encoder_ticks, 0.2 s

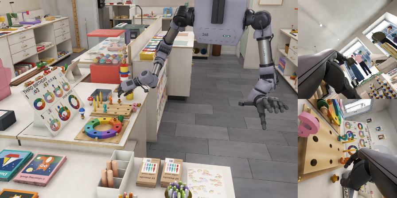R joints -38 31 101 -40 -64 62, 221 -568 69, -23 -61 -76, 84 -52 16, 18, tips 15 24 124, 22 69 126, 5 43 74, -11 40 66, -27 38 59. L joints 0 15 110 123 26 -112, 602 333 269, 84 29 -45, -42 -16 -89, 96, tips 15 12 123, 26 -105 124, 5 -106 125, -16 -106 122, -40 -102 103. Torso joints 582. Base. Camera 1654 290 779, -83 -38 -41, -42 91 -1
1614,2401,3202,1590,1320,2751,18,15,24,124,22,69,126,5,43,74,-11,40,66,-27,38,59,2048,2220,3299,3444,2343,770,96,15,12,123,26,-105,124,5,-106,125,-16,-106,122,-40,-102,103,582,0,0,2048

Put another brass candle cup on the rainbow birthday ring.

1615,2402,3193,1589,1326,2758,18,15,23,125,22,70,126,5,44,74,-11,40,66,-27,38,59,2048,2220,3299,3444,2343,769,96,15,12,123,26,-105,124,5,-106,125,-16,-106,122,-40,-102,103,582,0,0,2048
